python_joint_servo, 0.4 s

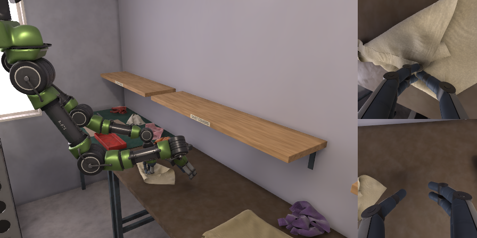R joints 25 20 82 49 -97 58, 649 -363 930, 50 4 -87, 7 -100 0, 44, tips 0 -31 145, 12 30 147, -12 30 147. L joints -31 37 40 16 -67 111, 597 -60 808, 7 37 -93, -4 -93 -37, 0, tips 0 6 146, 12 -3 148, -12 -4 146. Torso joints 688. Base. Camera -34 -1310 1607, 52 78 -33, 83 -56 0
right.servo_j([0.445, 0.356, 1.423, 0.854, -1.689, 1.014])
right.gripper.move(0.044)
right.move_thumb(0.000, -0.031, 0.145)
right.move_index(0.012, 0.030, 0.147)
right.move_middle(-0.012, 0.030, 0.147)
left.servo_j([-0.534, 0.649, 0.703, 0.280, -1.175, 1.943])
left.gripper.move(0.000)
left.move_thumb(0.000, 0.006, 0.146)
left.move_index(0.012, -0.003, 0.148)
left.move_middle(-0.012, -0.004, 0.146)
torso.move(0.688)
base.move(0.000, 0.000, 0.000)

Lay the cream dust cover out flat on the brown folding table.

left.servo_j([-0.481, 0.523, 1.017, 0.365, -1.262, 1.930])
left.move_thumb(0.000, -0.020, 0.131)
left.move_index(0.012, 0.018, 0.136)
left.move_middle(-0.012, 0.014, 0.137)
